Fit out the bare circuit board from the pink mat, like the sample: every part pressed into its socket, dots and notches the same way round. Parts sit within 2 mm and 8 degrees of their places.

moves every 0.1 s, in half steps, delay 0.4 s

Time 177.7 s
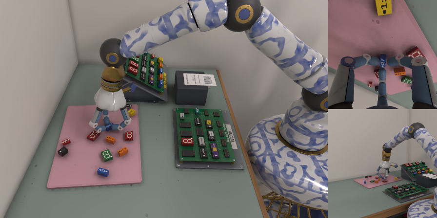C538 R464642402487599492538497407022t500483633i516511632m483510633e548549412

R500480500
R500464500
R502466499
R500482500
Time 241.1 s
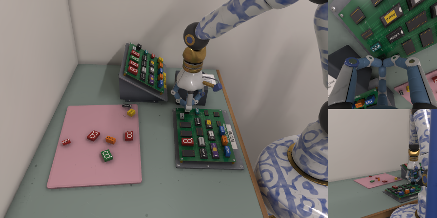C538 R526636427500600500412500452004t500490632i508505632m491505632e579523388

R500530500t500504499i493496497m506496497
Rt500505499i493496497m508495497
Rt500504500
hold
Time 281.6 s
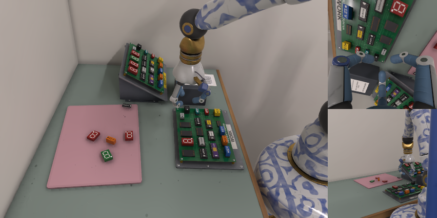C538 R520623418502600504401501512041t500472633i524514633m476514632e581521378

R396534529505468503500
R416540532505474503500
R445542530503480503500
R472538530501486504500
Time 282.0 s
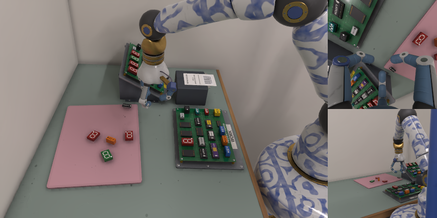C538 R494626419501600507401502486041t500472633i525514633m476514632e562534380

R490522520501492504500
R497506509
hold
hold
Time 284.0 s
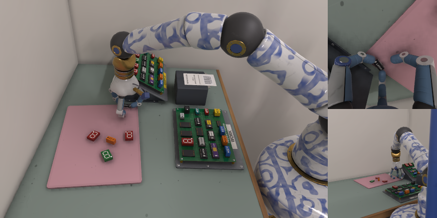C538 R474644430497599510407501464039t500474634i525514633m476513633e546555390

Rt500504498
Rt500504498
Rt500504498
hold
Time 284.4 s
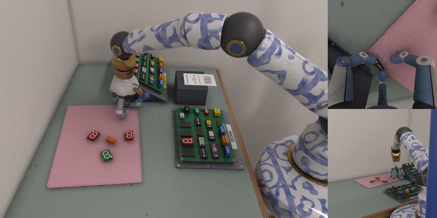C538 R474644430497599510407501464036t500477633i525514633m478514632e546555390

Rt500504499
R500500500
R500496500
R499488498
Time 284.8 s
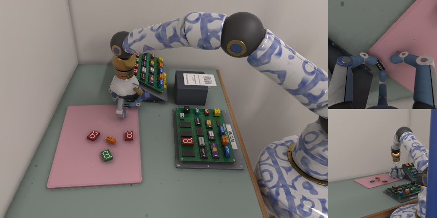C538 R474644430497599510407501464035t500479632i525514633m478514633e546555390

R500474487
R501464477
R503474482
hold
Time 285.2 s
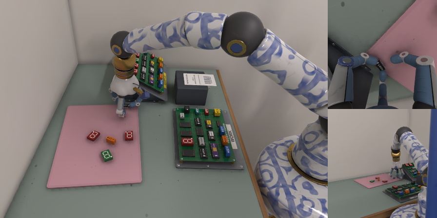C538 R474644430497599510407501464035t500480632i525514633m477515633e546555390

R500500500
hold
R499500498498502501500
R501496496501510502500
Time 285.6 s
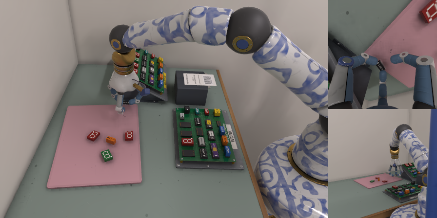C538 R474638426497599510407501464035t500480632i525514633m477515633e548552388

R503492491501522502500
R506492479501536504500
R508494472501546504500
R508496466503552503500
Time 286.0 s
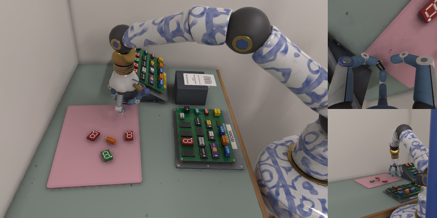C538 R474638426497599510406500465035t500480632i525514633m477515633e548552388

R508500466503556503500e500496454
R508502466504558505500
R507504464504556505500
R509506468505552503500
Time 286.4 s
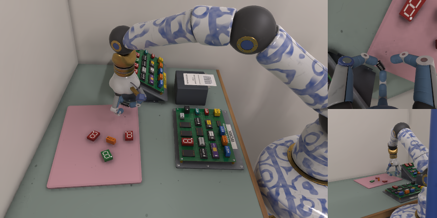C538 R476637421497599512400498493035t500480632i525514633m477515633e549549384

R507508475504544501500
R505512482503534501500
R503516489503524501500
R501522496500512500500
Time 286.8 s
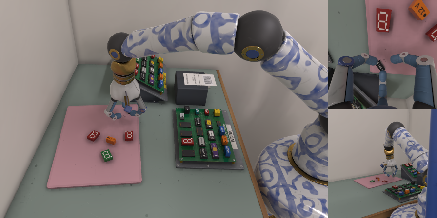C538 R477637414499599515406494534035t500480632i525514633m477515633e549549375

R500524500
R501520502500500500500
R500514500
R500508500
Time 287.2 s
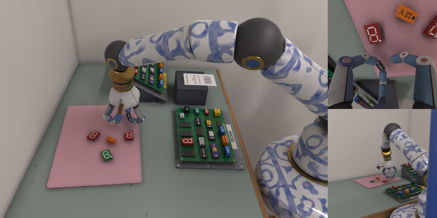C538 R478640410502598517416492554035t500480632i525514633m477515633e548551370

hold
Rm502498499
hold
hold
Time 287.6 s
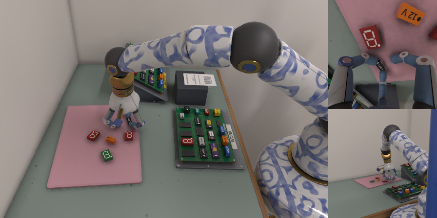C538 R478644411503598517417493555034t500480632i524514632m477515633e546552370

hold
hold
Rt500501500m501499500
Rt500499500m499500500
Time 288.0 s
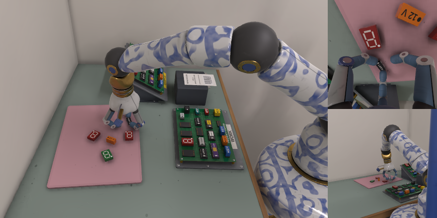C538 R478644411503599517417493555034t500480632i524514632m477515634e546553370

Rt500498500i501501500m499501500
Rt500497500i502501500m498501500
Rt500497500i503502501m497501500
Ri504502502m498501500
Ri504502502
Rt500499500i504502502
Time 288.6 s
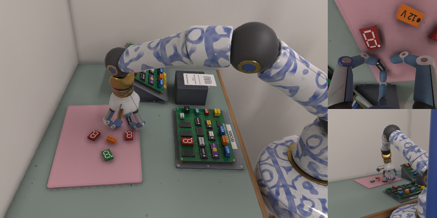C538 R478644411503598517417493555036t500479632i525514632m476516634e546553370

Ri505502502
Ri505503502
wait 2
R500496500i505502503
R500488500i505502503
R500472500i504502502
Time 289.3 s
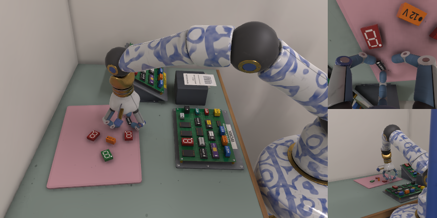C538 R478644411502599517417493555042t500476632i527516632m474517634e546552370

R500462500t500497500i499500499m500499499
R500472500t500496500i496498497
Rt500496500i494497497m500498499
Ri496498499
hold
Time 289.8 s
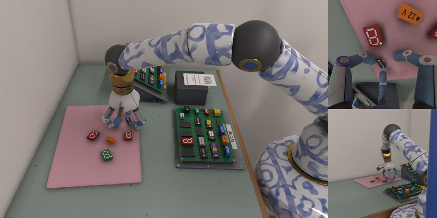C538 R478642411503599517417493555045t500476632i532518635m474517634e547551370

R501498502498498501500t500503500i498499500m502498500
R499496504494486502500t500505501i494496500m507496500
R501494508490470501500i491495500
R502494514483456499500t500504500i496498500
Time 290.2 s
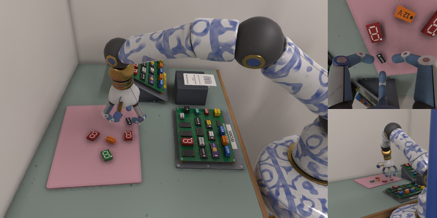C538 R478638411503599517417493555044t500471632i527515632m474515633e548550370

R502496518480448498500i496498500m504498500
R499498517482456497500t500503500
R499500511487468498500t500503500
Rt500502498i495497497m505497497
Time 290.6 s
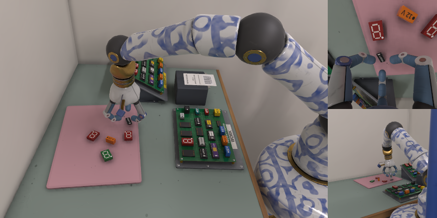C538 R478637411500599513411494546033t500476633i521512633m479512633e549548372

R501500502498496501500t500501500i499500500m501500500
Rt500503499i495497498m505497498
Rt500500501i501501501m498501501
R500500500i502501501m498501501
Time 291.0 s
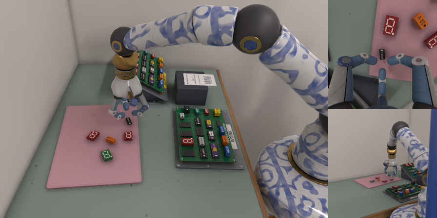C538 R478637414500600501401500516025t500479633i518510633m482510633e549548382

R499510498
R499520498499500498500
R497524499
R500524500
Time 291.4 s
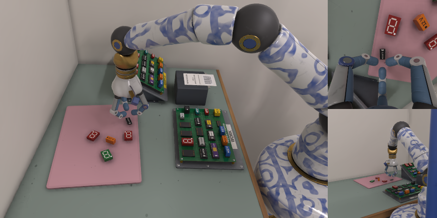C538 R478637414500600500401500514020t500481632i515509632m485509632e549548383

R500520500
R500514500
R500508500
hold
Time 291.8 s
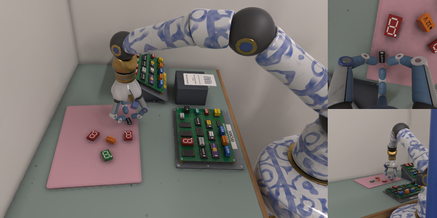C538 R478641414501600500401501514023t500480633i517510632m483510632e548550383

hold
hold
Rt500502502i499499501
Ri497498498
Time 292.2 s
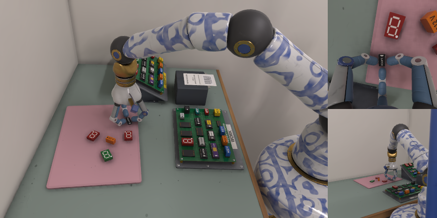C538 R478644414501600500401501514023t500480633i517510632m483510632e547551383

Rt500503500i497498498
Rt500504498i497498498
Rt500504498i497498498
Rt500504498
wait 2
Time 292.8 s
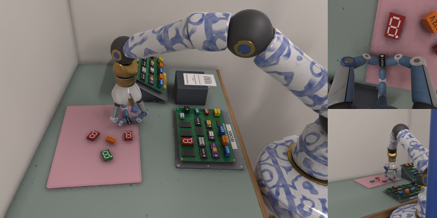C538 R478644414501600500401501514020t500483634i515509631m483510632e547551383

hold
R500494500
R500486500
R500468500
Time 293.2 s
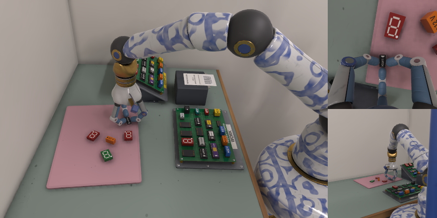C538 R478644414501600500401501514019t500484634i514510631m483510632e547551383

R500456500
R500466500
hold
hold
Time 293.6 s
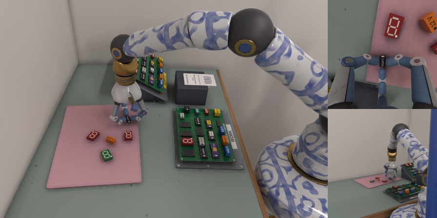C538 R478642414501600500401501514019t500484634i514510631m483510632e548551383

hold
R510480499500504500500
R522460497500506500500e522472484
R548452491500510500500
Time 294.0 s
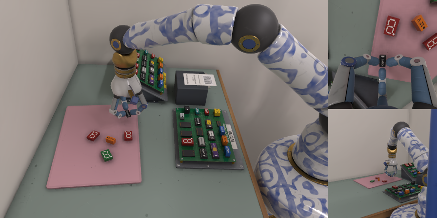C538 R478637414501600500401501514019t500484634i514510631m483510633e549548383

R573456485500512500500
R595464482500514500500
R610474481500516500500
R613486480500516500500
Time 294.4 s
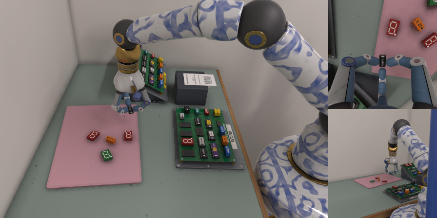C538 R481631414500600500401500517019t500484634i514510631m483510633e551545382

R617496479499516498500
R615508480499516498500
R611518481501516497500
R599528481501516497500
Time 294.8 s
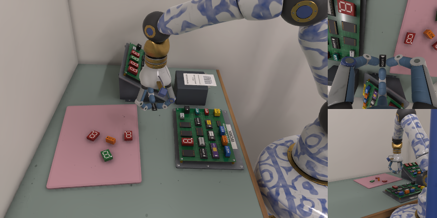C538 R502624410499600500404499528019t500484634i514510631m483510633e567530376

R579536485499512498500
R551538490499510498500
R528534495
R510520499499504498500
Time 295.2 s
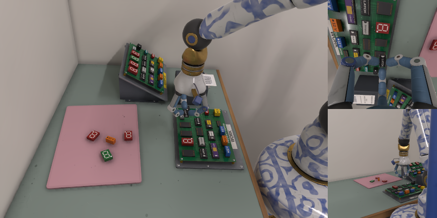C538 R526627406498600501408498539019t500484634i514510631m483510633e586519375

hold
R500500500
hold
R500502500
